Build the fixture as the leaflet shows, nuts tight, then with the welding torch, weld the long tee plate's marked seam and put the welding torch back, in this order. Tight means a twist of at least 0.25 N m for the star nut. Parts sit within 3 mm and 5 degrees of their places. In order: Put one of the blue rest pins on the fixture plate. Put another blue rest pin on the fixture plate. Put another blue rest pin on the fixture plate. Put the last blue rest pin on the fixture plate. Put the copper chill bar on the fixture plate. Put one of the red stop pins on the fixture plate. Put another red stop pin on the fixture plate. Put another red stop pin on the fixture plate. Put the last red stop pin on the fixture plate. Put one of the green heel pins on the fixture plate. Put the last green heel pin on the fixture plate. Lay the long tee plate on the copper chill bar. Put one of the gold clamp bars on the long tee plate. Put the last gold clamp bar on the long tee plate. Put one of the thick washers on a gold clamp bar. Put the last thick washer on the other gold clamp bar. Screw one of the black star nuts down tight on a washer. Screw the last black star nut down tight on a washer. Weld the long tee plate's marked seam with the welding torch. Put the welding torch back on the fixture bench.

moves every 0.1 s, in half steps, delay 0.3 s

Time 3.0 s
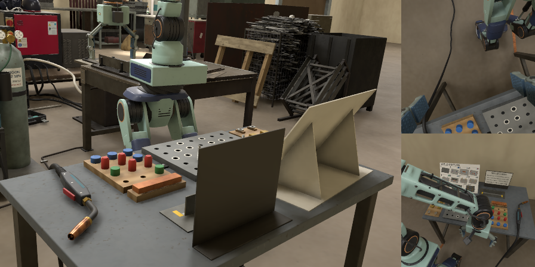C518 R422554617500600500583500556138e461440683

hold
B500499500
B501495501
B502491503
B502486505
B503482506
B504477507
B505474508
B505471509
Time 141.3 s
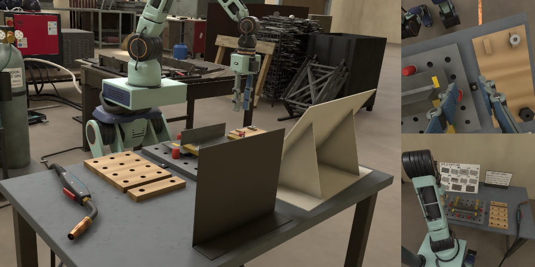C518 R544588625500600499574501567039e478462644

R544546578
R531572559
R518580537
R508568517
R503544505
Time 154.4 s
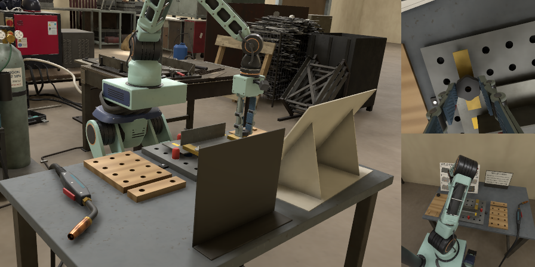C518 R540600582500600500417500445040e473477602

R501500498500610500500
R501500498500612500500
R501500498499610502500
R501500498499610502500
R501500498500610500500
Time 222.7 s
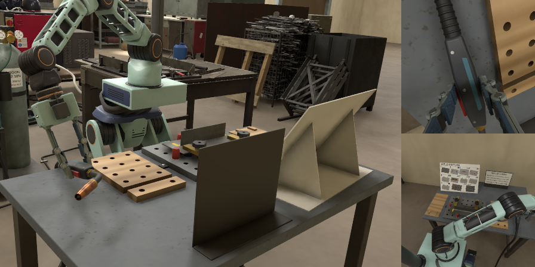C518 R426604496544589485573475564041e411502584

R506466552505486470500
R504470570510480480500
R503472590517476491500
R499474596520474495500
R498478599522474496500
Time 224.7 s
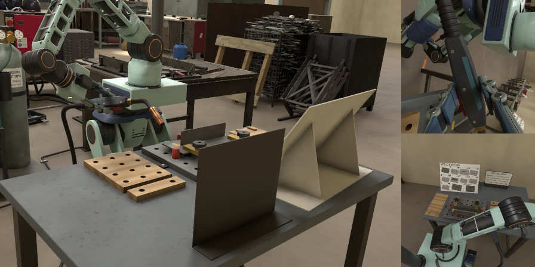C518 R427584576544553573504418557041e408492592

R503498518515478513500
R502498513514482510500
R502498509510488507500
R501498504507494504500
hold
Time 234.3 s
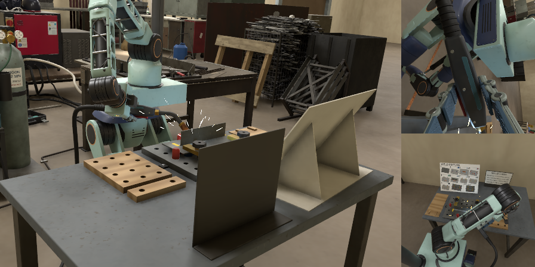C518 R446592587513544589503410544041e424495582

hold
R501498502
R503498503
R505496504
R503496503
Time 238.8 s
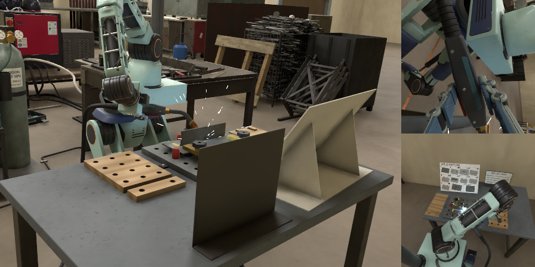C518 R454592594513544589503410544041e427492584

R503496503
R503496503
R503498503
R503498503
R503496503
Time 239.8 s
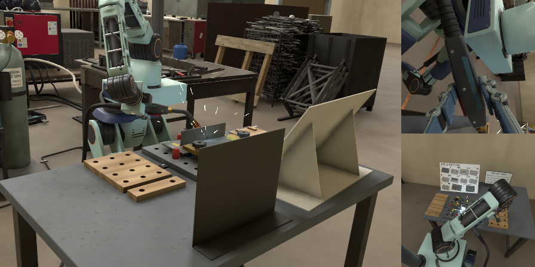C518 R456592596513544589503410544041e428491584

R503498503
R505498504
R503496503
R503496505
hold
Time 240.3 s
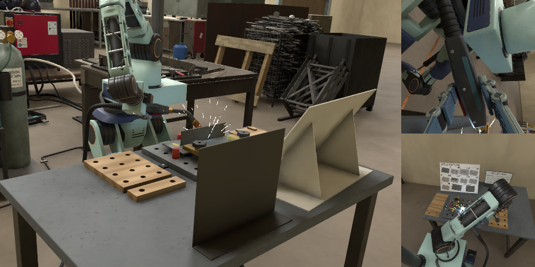C518 R457592597513544589503410544041e429491584

R503496503
R503496503
R503498503
R503498503
R503496503
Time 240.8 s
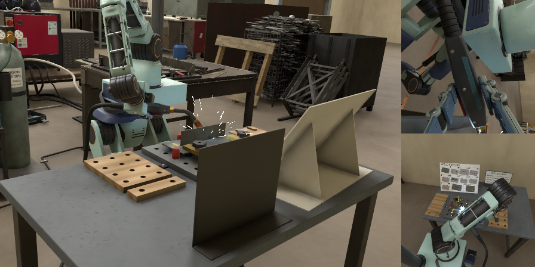C518 R458592598513544589503410544041e429491585

R505496504
hold
R504498501
R503496503
R505496506
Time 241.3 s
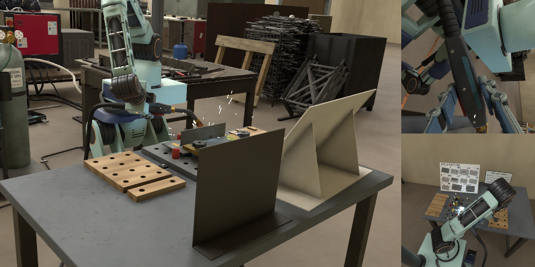C518 R459592599513544589503410544041e429490585

hold
R501498502
hold
R502496501
hold
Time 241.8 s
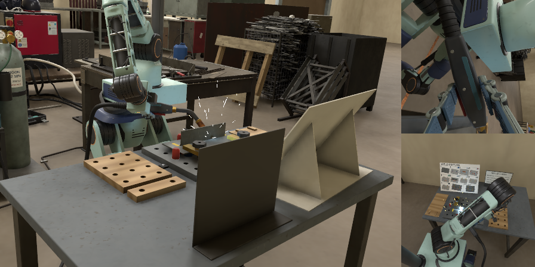C518 R459592599513544589503410544041e430490585

hold
hold
hold
R499498502
hold
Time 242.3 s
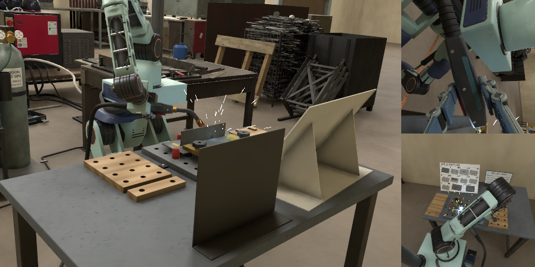C518 R460592599513544589503410544041e430490585

hold
hold
R501496502
R503496503
R503496503
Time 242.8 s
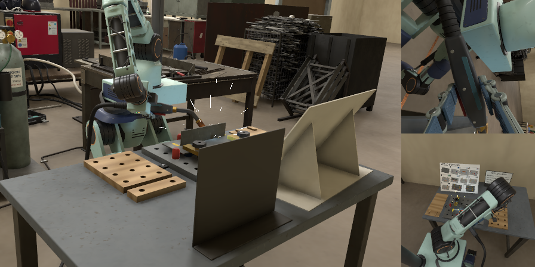C518 R460592600513544589503410544041e430490585

R503496503
R503498503
R503498503
R504496501
R503496503
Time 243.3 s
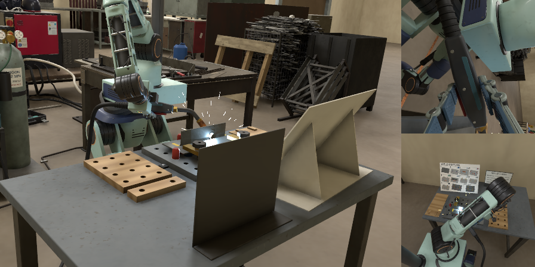C518 R461592601513544589503410544041e430489585

R503498503
R503498503
R503496503
R503496503
R503498503
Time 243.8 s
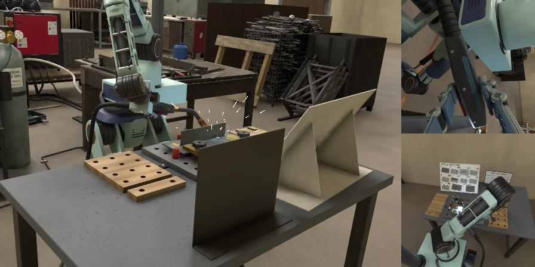C518 R461592601513544589503410544041e430489585

R503498503
R503496503
R503496503
R503496503
R503498503
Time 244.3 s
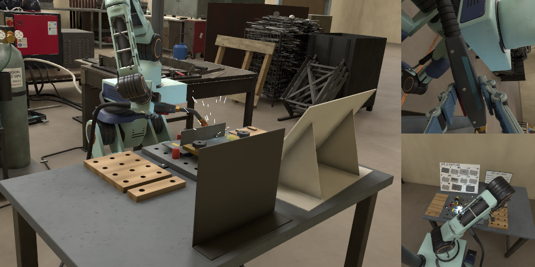C518 R462592602513544589503410544041e431489586

R503498503
R505496504
R503496503
R503496503
R503498503
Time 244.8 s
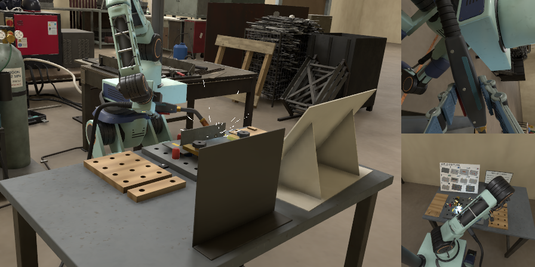C518 R463592603513544589503410544041e431489586

R503498503
R503496503
R503496503
R503498503
R503498503
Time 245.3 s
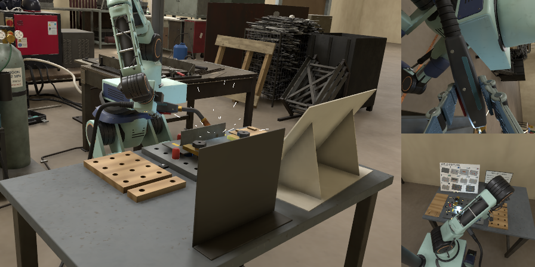C518 R464592604513544589503410544041e432488586

R503496503
R503496505
R503498503
R503498503
R503496503
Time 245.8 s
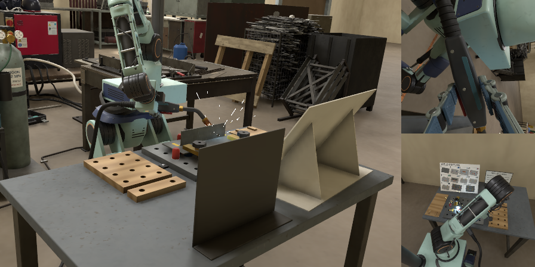C518 R465592605513544589503410544041e432488586

R503496503
R503496503
R503496503
R503496503e494500500
R503498503
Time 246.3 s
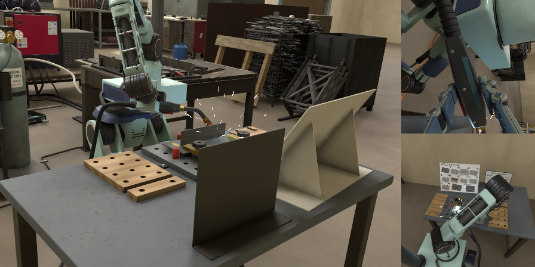C518 R466592605513544589503410544041e432488586

R503498503
R503498503
R503496503
R503496503
R503496503
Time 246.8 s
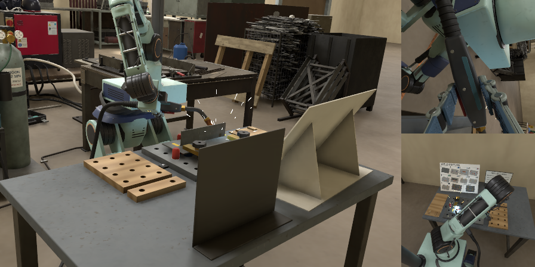C518 R467592606513544589503410544041e432488586

R503498503
R503498503
R503496503
R503496503
R503498503
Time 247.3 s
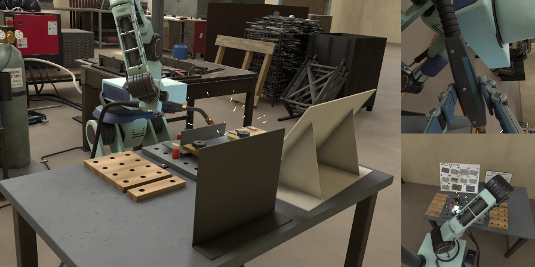C518 R468592607513544589503410544041e432488586

R503498503
R503496503
R503496503
R503496503
R503496503
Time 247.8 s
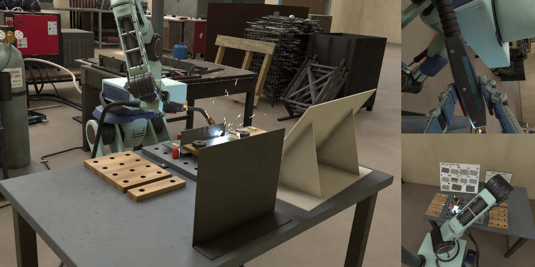C518 R469592608513544589503410544041e433488586

R505496504
hold
R503498503
R503498503
R503496505
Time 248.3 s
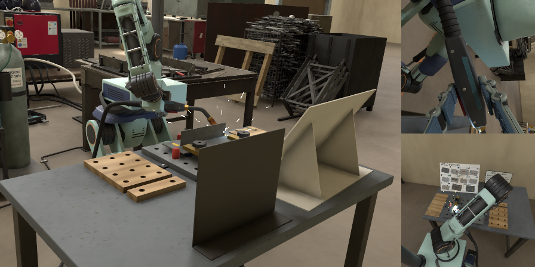C518 R470592609513544589503410544041e433487586

R503496503
R503498503
hold
R499494502
R490484507
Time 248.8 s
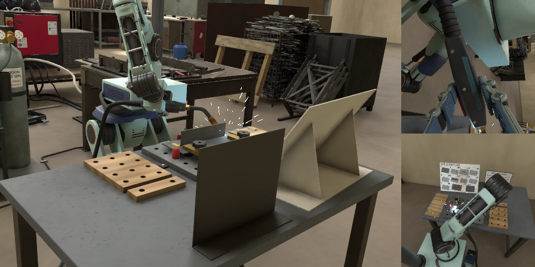C518 R471592610513544589503410544041e434487587

R480474513
R480474513
R485480510503502503500
R492488506
hold
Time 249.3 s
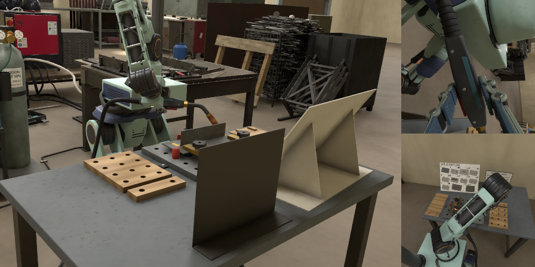C518 R468588612514544589503410544041e432483590

hold
hold
R488492492
R472486481
R455480468
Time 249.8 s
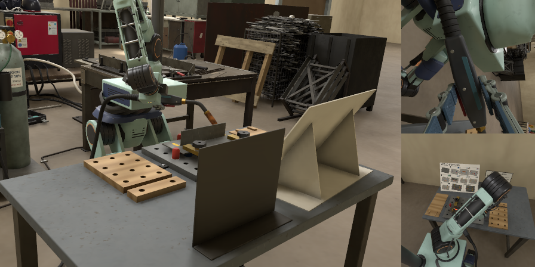C518 R467587613513544589504410544041e432482591

R441474460504502501500
R428470454
R423468450
R422468448
R423472448
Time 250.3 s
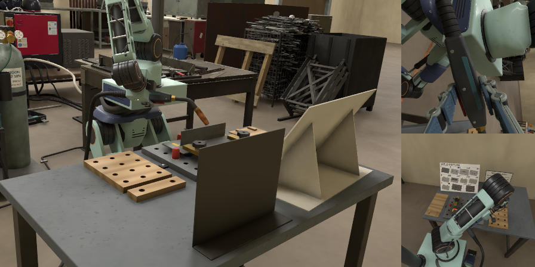C518 R454582604514544589503410544041e427482593

R436484450501506498500
R449494454495514494500
R460502457490520491500
R471508462488524490500
R476512460487526488500
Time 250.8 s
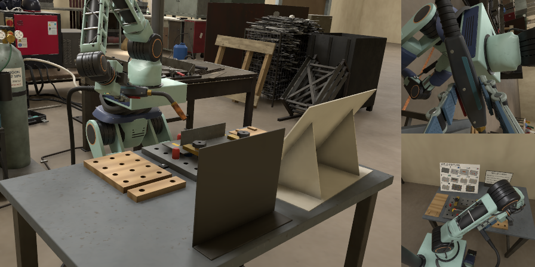C518 R435577590520545587503411545041e419485593

R478514460485526487500
R480514461485526487500
R483514458487526488500
R486514448486526490500
R489514438485526494500
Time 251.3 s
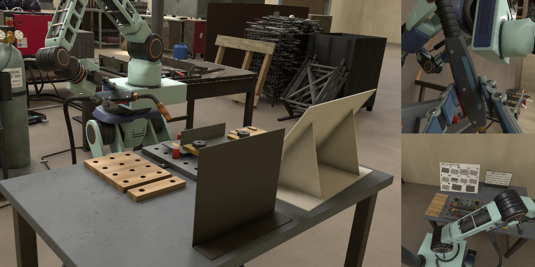C518 R429581579545553572505418557041e409488596

R492514422484526497500
R495514409483526501500
R501516404482526503500
R504514401482526505500e485520494
R505512399482528505500e487520494
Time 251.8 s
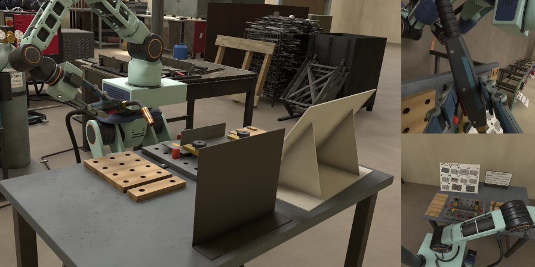C518 R426585560564559550516427567041e402493595

R504510401480528503500e495518490
R505512399480526503500
R505512399482526505500
R505512399482526505500
R504510401480526505500
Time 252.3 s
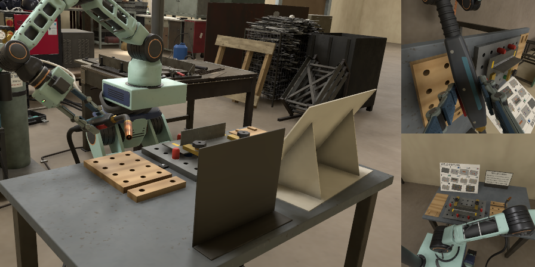C518 R427590533570568521535441572041e400499592

R502516407481526507500
R501522413484524512500
R499524431489518522500
R497524445497514530500
R498526456500512535500
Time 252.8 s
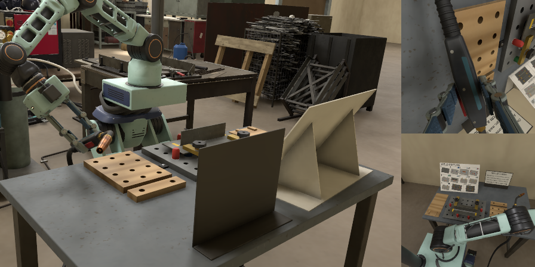C518 R428596508567574494556455570041e402503588

R497530460500512535500
R495530461500512535500
R493530460501512538500
R496532465502508536500
R498534472504504535500
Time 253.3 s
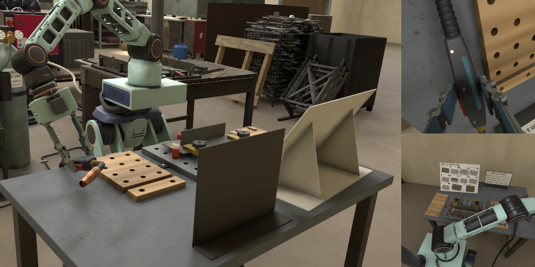C518 R426606495536592487576478561041e415502582

R498532479506502531500
R498526485505502526500
R498518491501500517500
R499510496498498508500
R499502498497500503500
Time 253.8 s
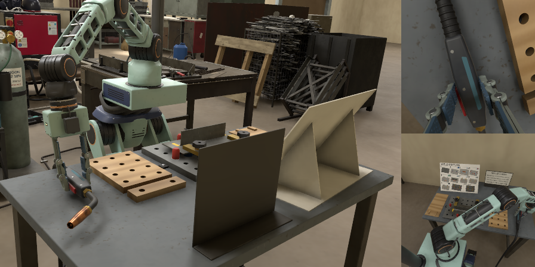C518 R425615490510599492582496557041e432508574

hold
hold
hold
R502500499497498497523
hold
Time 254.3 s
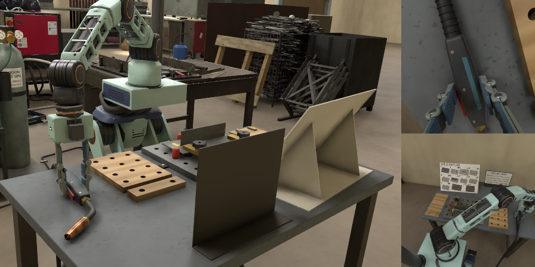C518 R425617489505600492583500557041e434508573

R502500501
hold
hold
R498488501
R499470502
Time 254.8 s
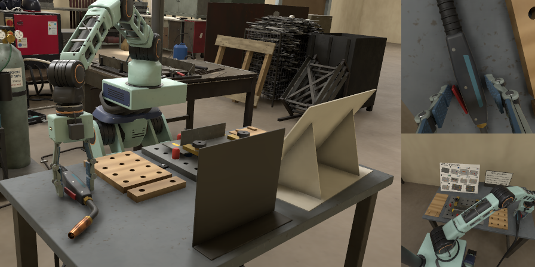C518 R426617489507599490582500557064e433508573

R500444506
R500426513500500500532
R497418530
R497420551
R498420564
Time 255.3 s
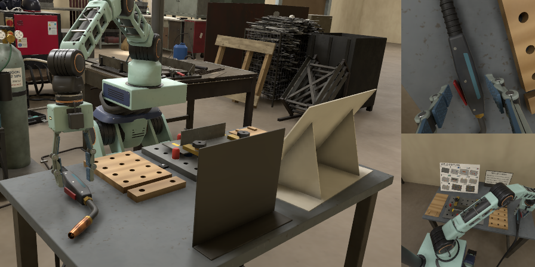C518 R426606490507599490582500557066e434501577

R497422568
R498438556
R499456539
R500476523
R500492508
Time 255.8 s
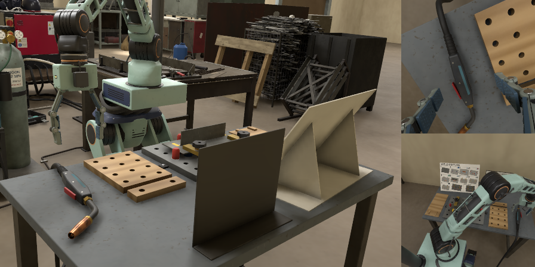C518 R425584507507599489582501557096e435481593

hold
hold
hold
hold
hold
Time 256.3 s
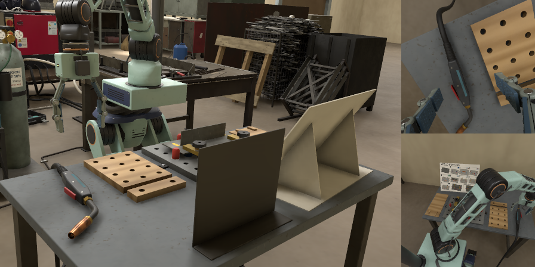C518 R425582508507599490582500557096e435478595

hold
hold
hold
hold
hold
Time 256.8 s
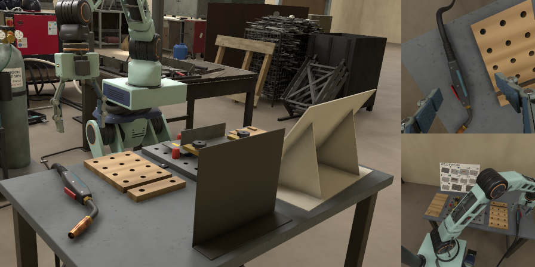C518 R425582508507599490582500557096e435478595

hold
hold
hold
hold
hold
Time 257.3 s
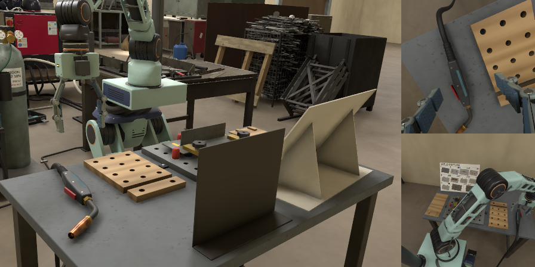C518 R425582508507599490582500557096e435478595

hold
hold
hold
hold
hold
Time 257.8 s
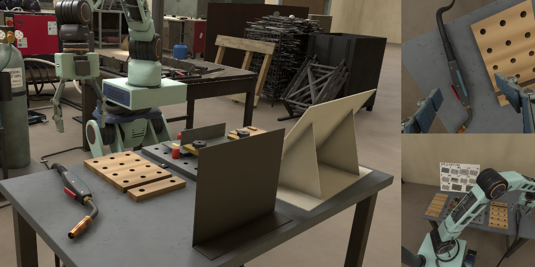C518 R425582508507599490582500557096e435478595

done
